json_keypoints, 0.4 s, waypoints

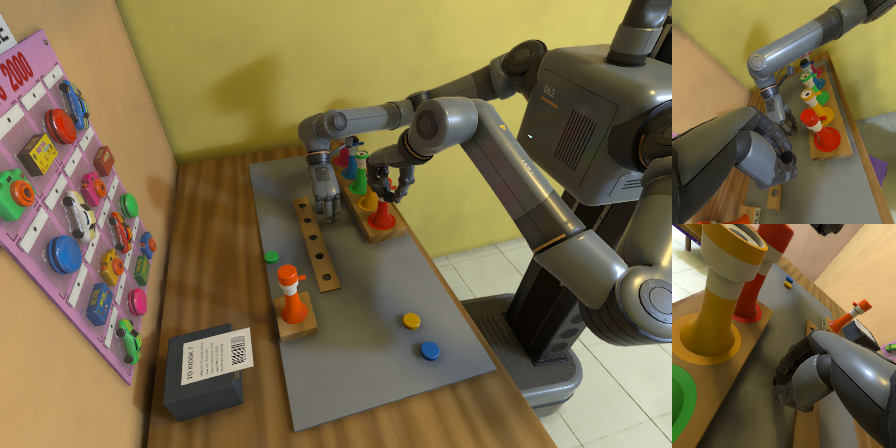R 615 -119 28, 0 0 -100, 0 100 0, 15, tips 17 31 123, 25 62 124, 6 64 124, -13 41 64. L 508 38 193, 1 0 -100, -53 85 -1, 17, tips 17 -27 124, 25 -61 125, 6 -61 124, -13 -42 60. Base. Camera 702 615 626, -10 -75 -65, -99 16 -3
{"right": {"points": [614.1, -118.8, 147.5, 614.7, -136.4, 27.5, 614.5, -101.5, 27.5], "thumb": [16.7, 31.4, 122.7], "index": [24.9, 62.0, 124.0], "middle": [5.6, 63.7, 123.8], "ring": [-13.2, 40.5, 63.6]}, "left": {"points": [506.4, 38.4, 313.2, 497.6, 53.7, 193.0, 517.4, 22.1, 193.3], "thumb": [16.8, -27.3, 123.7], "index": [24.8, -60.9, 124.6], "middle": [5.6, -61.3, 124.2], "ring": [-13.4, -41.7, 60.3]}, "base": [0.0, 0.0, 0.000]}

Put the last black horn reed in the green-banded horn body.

{"right": {"points": [603.9, -128.2, 227.0, 604.6, -138.2, 107.0, 604.6, -117.9, 107.0], "thumb": [17.7, 38.4, 121.0], "index": [24.9, 58.1, 123.0], "middle": [5.6, 59.7, 123.0], "ring": [-13.2, 40.6, 59.9]}, "left": {"points": [505.6, 38.7, 312.7, 500.8, 47.4, 192.6, 513.2, 28.0, 192.9], "thumb": [16.8, -31.2, 122.7], "index": [24.8, -58.9, 124.3], "middle": [5.6, -60.0, 123.8], "ring": [-13.3, -41.3, 60.6]}, "base": [0.1, 0.0, -0.001]}
